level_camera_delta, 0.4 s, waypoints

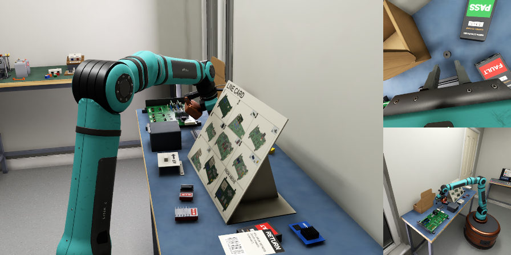R 96 504 1412, 31 93 20, 3 20 -98, 37. Base. Camera 1422, -1 35 94, 100 2 0

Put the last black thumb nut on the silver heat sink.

R511508500501469497500 B500499500
